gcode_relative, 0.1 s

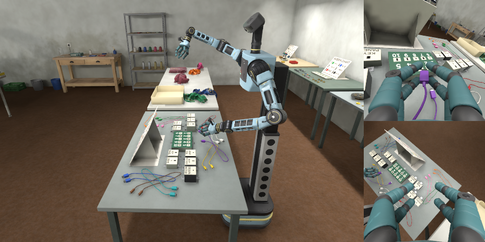R 571 -360 594, 39 40 -83, 71 -71 0, 40, tips 19 -28 131, 19 28 131, -19 28 131, -19 -28 131. L 404 130 159, 78 -51 -36, -40 -85 34, 5, tips 19 11 131, 19 -10 131, -19 -15 132, -19 15 132. Base. Camera 468 1534 888, 5 -90 -43, -100 -4 -2

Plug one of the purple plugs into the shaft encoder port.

T1 G91 G1 X0.0 Y0.0 Z0.0 A0.0 B0.0 C0.0 S39.9
T2 G91 G1 X4.2 Y9.9 Z8.5 A0.0 B5.6 C-1.2 S4.8
T2 M100 (middle) 0.0 1.0 -0.5
